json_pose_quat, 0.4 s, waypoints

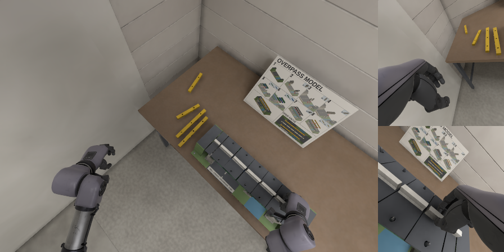R 180 -402 133, -2 -7 -100, 74 -67 3, 7, tips 15 35 124, 21 57 125, 5 56 125, -12 43 56, -28 40 51. L 350 331 208, -1 0 -100, -100 0 1, 32, tips 15 -23 124, 23 -70 125, 5 -70 125, -11 -40 66, -27 -37 59. Base. Head 0 69. Camera 216 0 935, 36 0 -93, 0 -100 0
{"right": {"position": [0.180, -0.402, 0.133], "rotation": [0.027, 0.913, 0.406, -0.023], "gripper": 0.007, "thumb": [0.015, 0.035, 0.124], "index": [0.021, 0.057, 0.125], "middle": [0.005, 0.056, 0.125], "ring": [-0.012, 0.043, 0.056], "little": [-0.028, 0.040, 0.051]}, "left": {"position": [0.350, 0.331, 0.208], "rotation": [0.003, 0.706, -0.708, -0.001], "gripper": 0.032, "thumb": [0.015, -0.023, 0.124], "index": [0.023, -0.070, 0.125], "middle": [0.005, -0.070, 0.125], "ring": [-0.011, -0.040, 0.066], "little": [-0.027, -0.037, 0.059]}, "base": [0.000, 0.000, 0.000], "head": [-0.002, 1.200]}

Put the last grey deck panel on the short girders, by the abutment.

{"right": {"position": [0.181, -0.403, 0.130], "gripper": 0.008, "thumb": [0.015, 0.034, 0.124], "index": [0.021, 0.058, 0.125], "middle": [0.005, 0.057, 0.125], "little": [-0.028, 0.041, 0.051]}, "left": {"thumb": [0.015, -0.022, 0.124], "ring": [-0.012, -0.040, 0.066], "little": [-0.027, -0.038, 0.059]}, "head": [-0.004, 1.200]}
